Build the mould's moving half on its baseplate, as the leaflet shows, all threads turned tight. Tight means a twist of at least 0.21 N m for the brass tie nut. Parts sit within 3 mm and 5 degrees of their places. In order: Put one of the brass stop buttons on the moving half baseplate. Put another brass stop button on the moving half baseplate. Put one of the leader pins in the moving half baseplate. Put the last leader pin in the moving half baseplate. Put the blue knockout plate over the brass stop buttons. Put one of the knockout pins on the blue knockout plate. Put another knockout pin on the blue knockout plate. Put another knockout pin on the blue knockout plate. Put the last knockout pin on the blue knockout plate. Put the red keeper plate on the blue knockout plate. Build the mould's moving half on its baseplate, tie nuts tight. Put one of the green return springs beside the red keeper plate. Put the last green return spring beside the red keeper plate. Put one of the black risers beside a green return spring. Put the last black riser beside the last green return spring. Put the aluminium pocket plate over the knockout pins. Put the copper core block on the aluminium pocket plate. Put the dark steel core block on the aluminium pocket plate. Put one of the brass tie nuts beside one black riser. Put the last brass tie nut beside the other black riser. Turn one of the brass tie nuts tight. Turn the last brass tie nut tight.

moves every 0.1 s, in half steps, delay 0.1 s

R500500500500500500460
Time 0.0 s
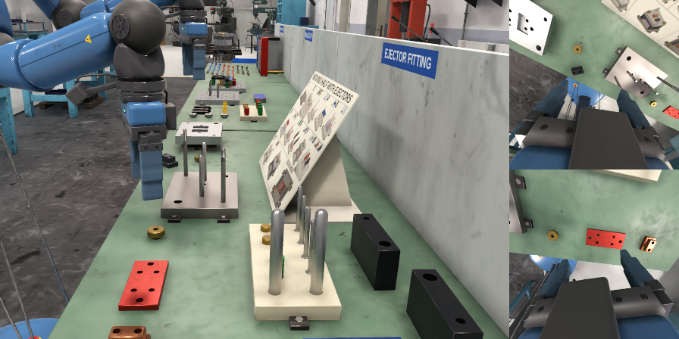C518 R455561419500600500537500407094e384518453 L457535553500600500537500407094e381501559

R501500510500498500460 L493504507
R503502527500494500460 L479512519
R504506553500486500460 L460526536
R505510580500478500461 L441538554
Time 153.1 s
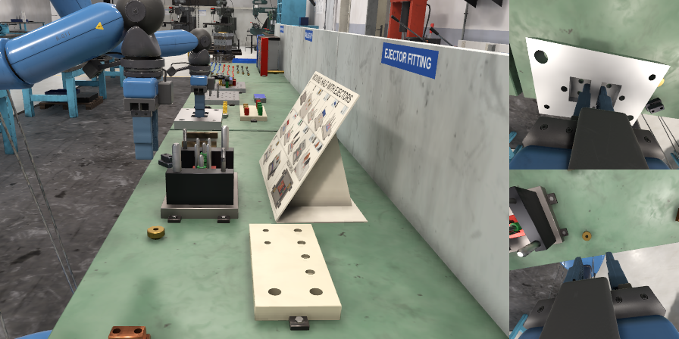C518 R450556445500600500504500400044e373519443 L453573617500600500504500400017e387511573

L511458425
L508458423
L507458421
L507458421
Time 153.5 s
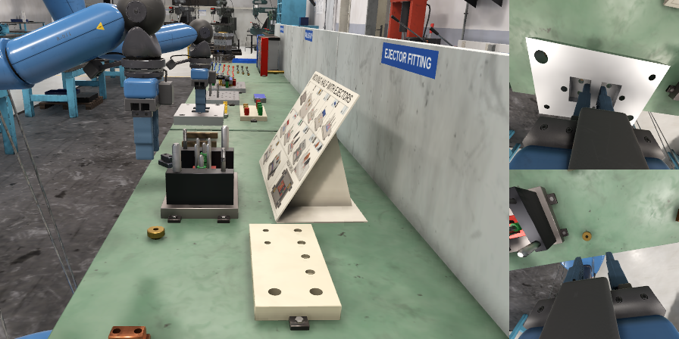C518 R450556445500600500504500400044e373519443 L455567601500600500504500400017e384514566

L508458423
L509458424
L511458423
L511458423
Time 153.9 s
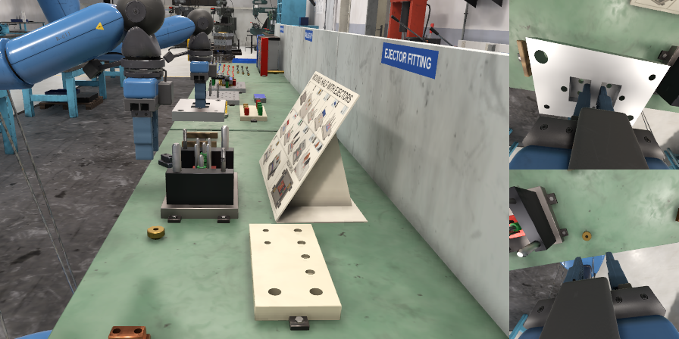C518 R450556445500600500504500400044e373519443 L457560584500600500504500400017e382515560

L508460423
L507460421
L507462421
R496498498 L508464420
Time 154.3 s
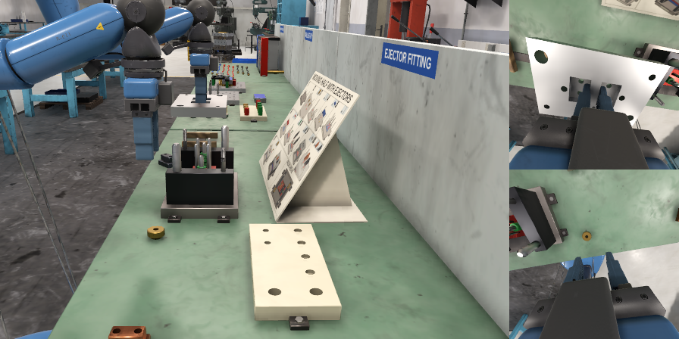C518 R450556445500600500504500400044e373519443 L459554567500600500504500400017e383516556

L508470420
L510476418
L510480418
L510480418
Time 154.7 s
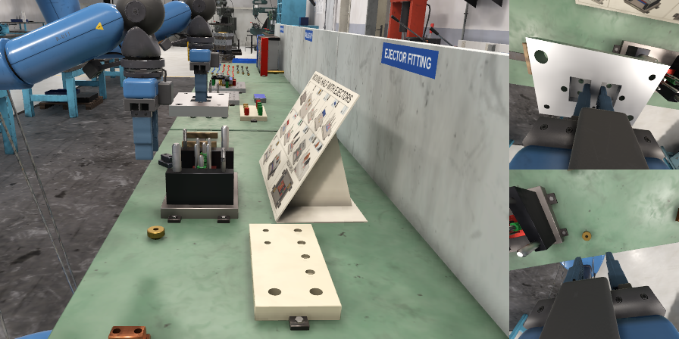C518 R450556445500600500504500400044e373519443 L462551550500600500504500400017e385515551

L508480417
L508480417
L508480420
L508478420
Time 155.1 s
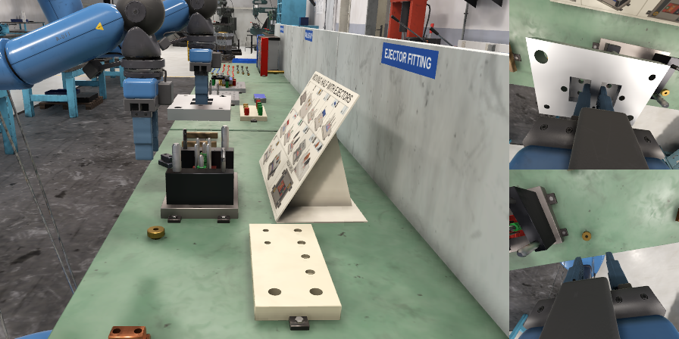C518 R450556445500600500504500400044e373519443 L464549532500600500504500400017e388514545

L507478424
L506478430
L506484438
L507488445
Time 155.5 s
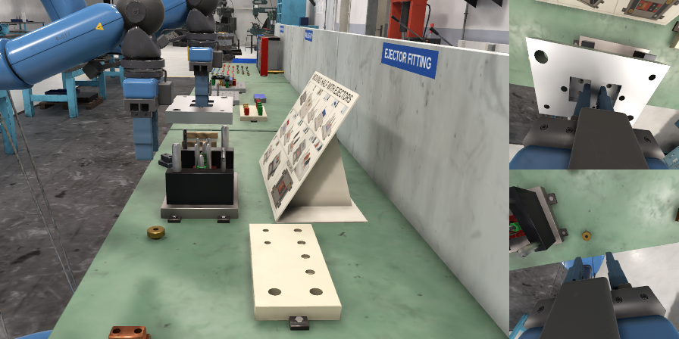C518 R450556445500600500504500400044e373519443 L466547516500600500504500400017e392512539

L502496455
L502502463
L500508473
L499506482
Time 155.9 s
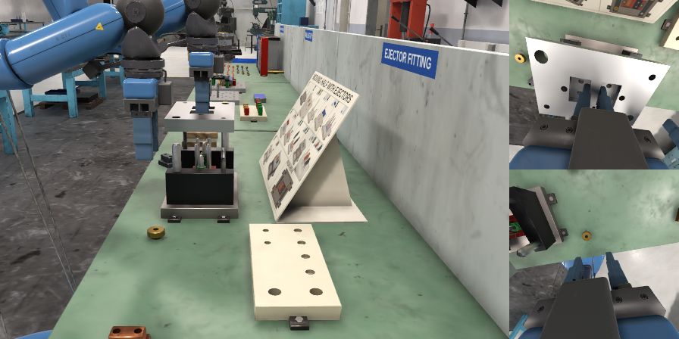C518 R450556445500600500504500400044e373519443 L467550506500600500504500400017e394510535

L499500487
L500494492
L499492496
hold
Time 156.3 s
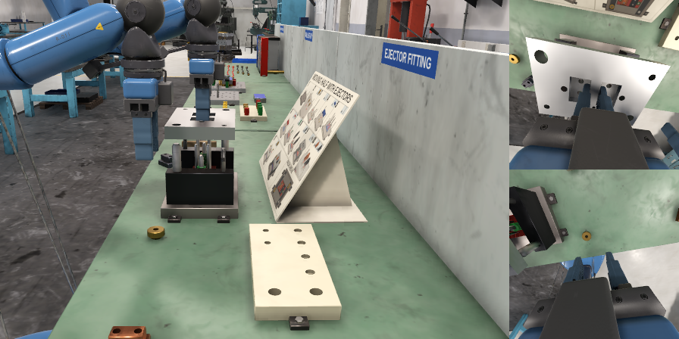C518 R450556445500600500504500400044e373519443 L468553504500600500503500400017e395509534

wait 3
L497486500
L494484500
hold
hold
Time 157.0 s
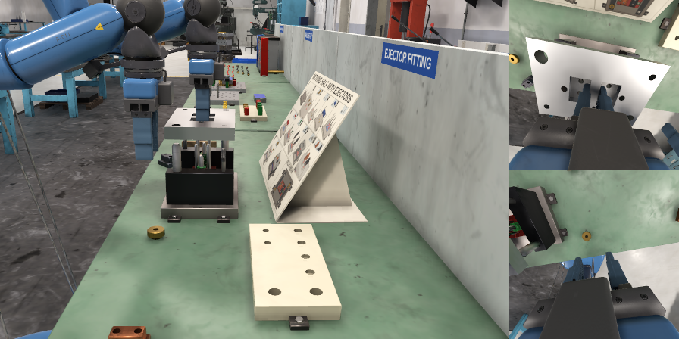C518 R450556445500600500504500400044e373519443 L467553504500600500503500400017e395509534

hold
L497500500
L494512500
L494518500
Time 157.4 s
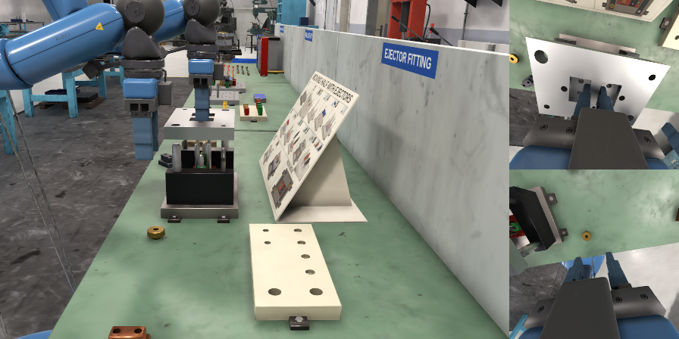C518 R450556445500600500504500400044e373519443 L467553503500600500503500400017e394509534

L497516500
L497516500
L496518501
L496528501
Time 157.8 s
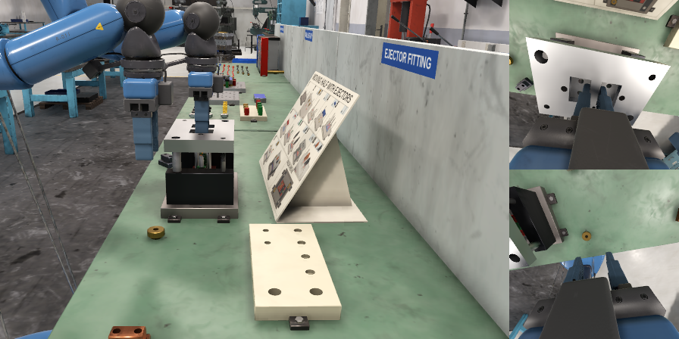C518 R450556445500600500504500400044e373519443 L467560503500600500504500400017e393510534

L497534500
L497526500
L497514500
L497500500
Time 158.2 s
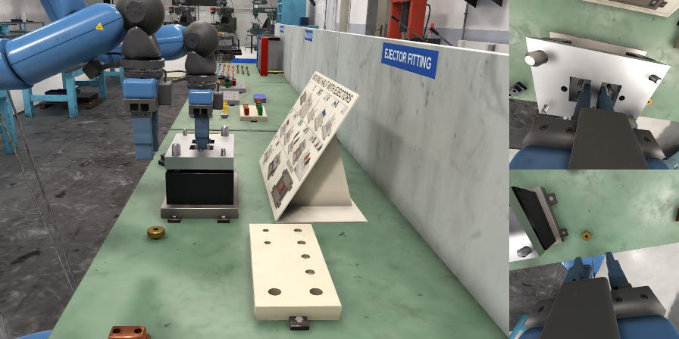C518 R450556445500600500504500400044e373519443 L467569504500600500504500400017e393510535

hold
hold
hold
R497498500500500500496 L497502500500498500510
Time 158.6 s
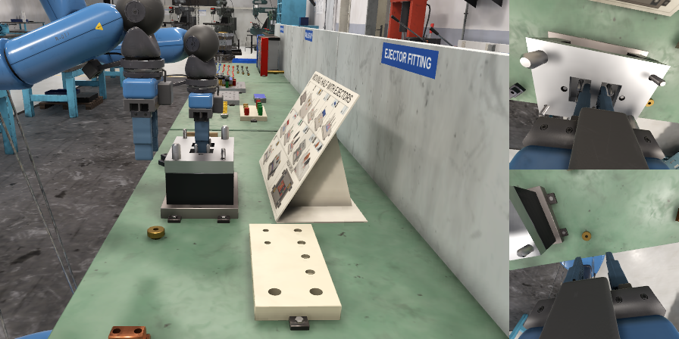C518 R450556445500600500504500400044e373519443 L467570504500600500504500400017e393510534

L497502500500498500506
hold
L497502500500500500500
R503504492 L497492500
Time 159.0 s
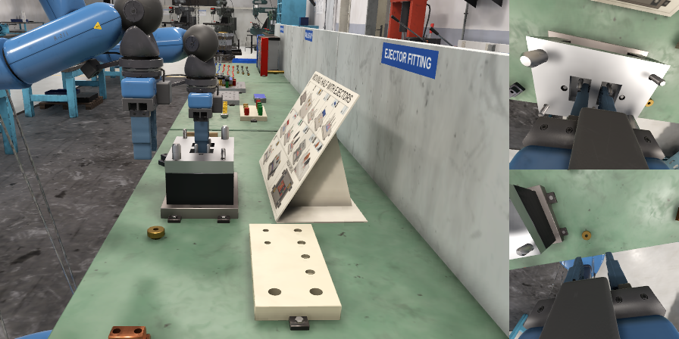C518 R449556445500600500504500400040e373519443 L467570504500600500504500400023e393510534

R504508475 L499474501
R505518452 L497448503
R508528428 L493422504
R510536407 L477418516
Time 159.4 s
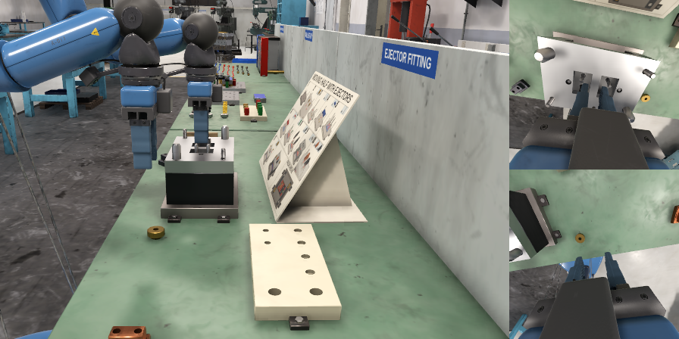C518 R450559437500600500504500400040e373519442 L466562504500600500504500400023e393510535

R511540396 L456434535
R512542392 L434464555
R512542392 L416492571
R512542392 L404512579
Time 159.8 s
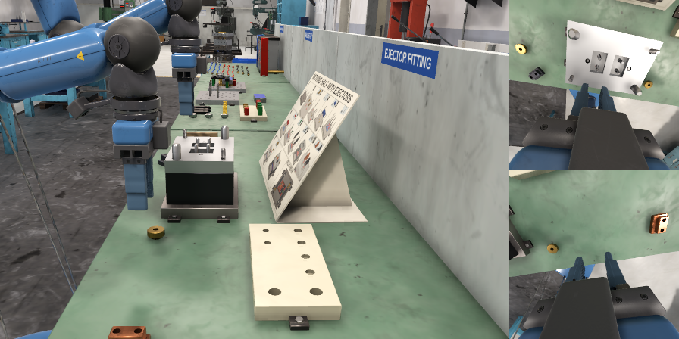C518 R453568414500600501504501400040e376519438 L456550513501600500504500400023e386514539

R512542392 L400520580
R512542392 L400520580
R512542392499502499500 L403514580
R513538399 L409510575
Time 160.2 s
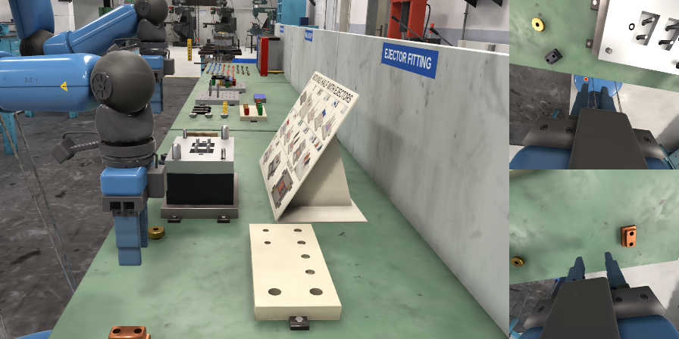C518 R456578391500600501504501400040e384516430 L434554530501600499504499400023e363520548

R510532413 L419508565
R507524434 L437506552
R506516456 L457506536
R504508478 L476504519
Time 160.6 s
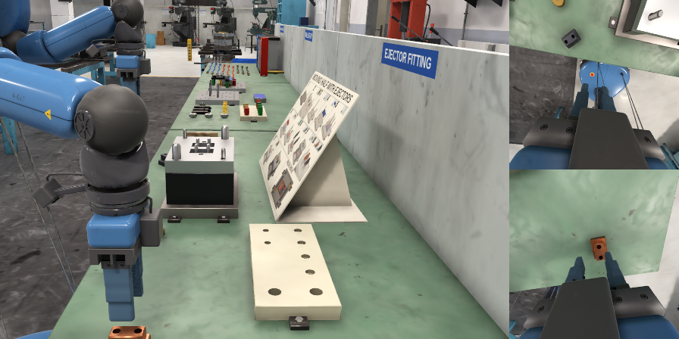C518 R457585374500600501503501400040e393511419 L419555543500600499504499400023e344520552

R502502493 L491502508
hold
L500500500
R500500500
hold
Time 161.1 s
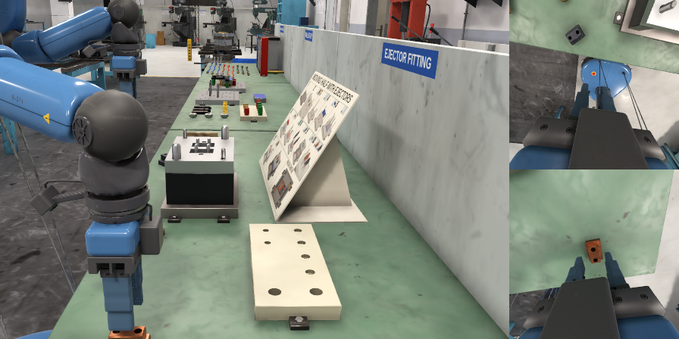C518 R458585372500600500503500400040e394509417 L417556544500600500504500400023e340519552

hold
L503502500
hold
hold
hold
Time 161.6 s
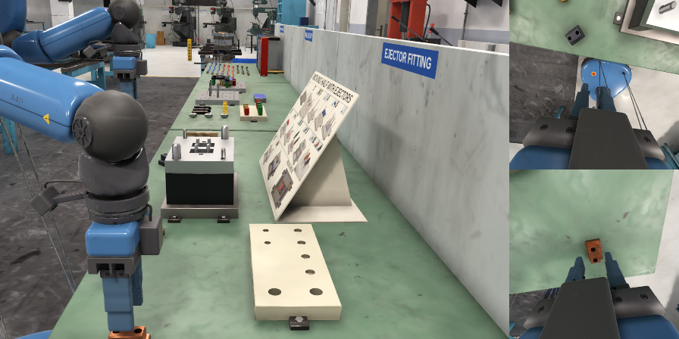C518 R458585372500600500503500400040e394509417 L417556544500600500504500400023e341519552

R500510500
R500522500
R500532500
R500534500
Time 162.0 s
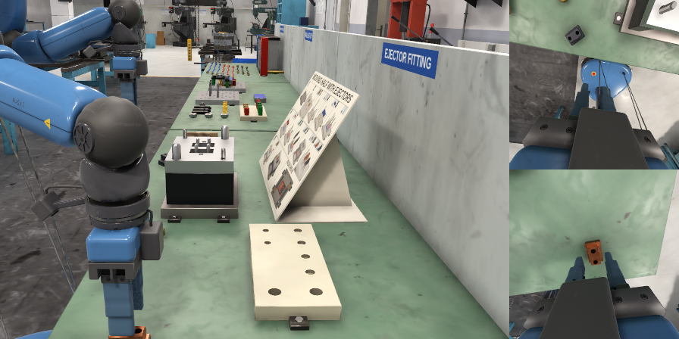C518 R458588372500600500503500400040e395509417 L417556544500600500504500400023e341519552

R500528500
R500518500
hold
R499502501
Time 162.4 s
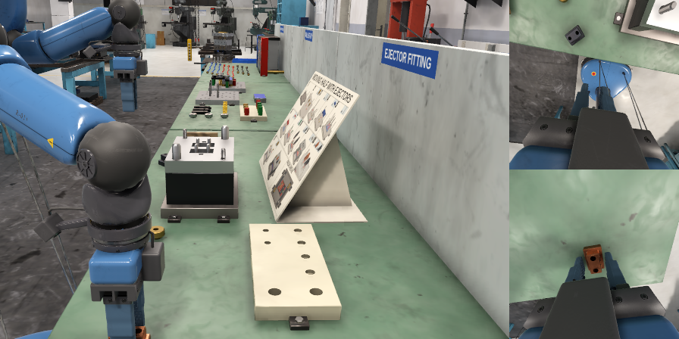C518 R458594372500600500503500400040e397508416 L417556544500600500504500400023e341519552

hold
hold
R500500500499500501460
hold
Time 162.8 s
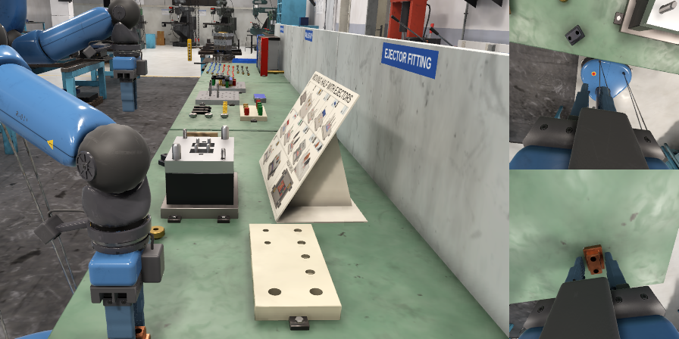C518 R458594372500600500503500400040e397508416 L417556544500600500504500400023e341519552

R500498500
hold
hold
hold
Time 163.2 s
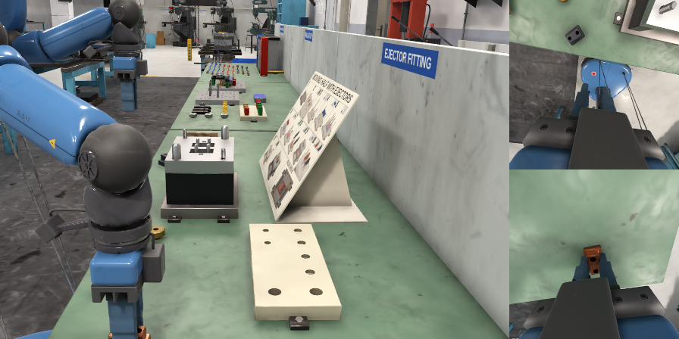C518 R458594372500600500503500400021e397508416 L417556544500600500504500400023e341519552

R499496501
R500482506
R502462514
R504442540
R504432570
